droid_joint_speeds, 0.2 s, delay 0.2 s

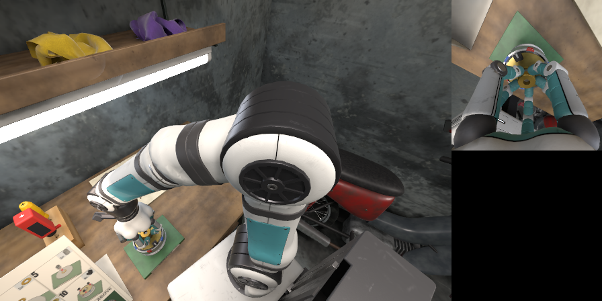R joints -37 -3 134 0 49 129, 344 212 115, 0 0 -100, -4 -100 0, 27, tips 0 -21 146, 19 -9 146, 16 14 146, -9 20 146, -22 -3 146. Torso joints 632. Base. Camera 5 138 730, 56 -43 -71, -61 -79 0

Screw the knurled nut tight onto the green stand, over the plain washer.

[0.00, 0.00, 0.00, 0.00, 0.00, 0.00, 0.81, 0.000, 0.000, 0.000, 0.007, 0.000, 0.002, 0.005, 0.001, 0.002, 0.000, 0.000, 0.000, -0.007, -0.001, 0.002, 0.000, 0.000, 0.000, 0.00]
